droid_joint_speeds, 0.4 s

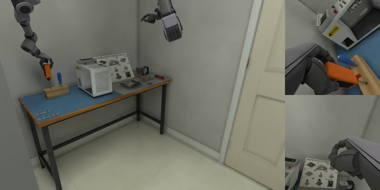R joints -7 21 136 62 -65 -6, 418 -141 1331, 13 60 -79, 75 46 47, 0, tips 33 78 95, 26 110 121, 5 40 64, -11 38 58, -27 36 55. L joints -30 56 64 140 -29 -118, 227 629 1006, 18 21 -96, -88 48 -6, 35, tips 9 -20 124, 22 -69 126, 5 -71 125, -12 -43 55, -28 -40 51. Torso joints 802. Base. Camera -1040 -328 1353, 91 13 -38, 14 -99 1

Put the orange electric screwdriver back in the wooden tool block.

[0.00, 0.00, 0.00, 0.00, 0.00, 0.00, 1.00, 0.000, 0.000, 0.000, 0.000, 0.000, 0.000, 0.000, 0.000, 0.000, 0.000, 0.000, 0.000, 0.000, 0.000, 0.000, 0.27, -0.19, -0.30, -0.23, -0.17, -0.05, 0.79, 0.000, 0.000, 0.000, 0.000, 0.000, 0.000, 0.000, 0.000, 0.000, 0.000, 0.000, 0.000, 0.000, 0.000, 0.000, 0.000, 0.000, 0.000, 0.000]
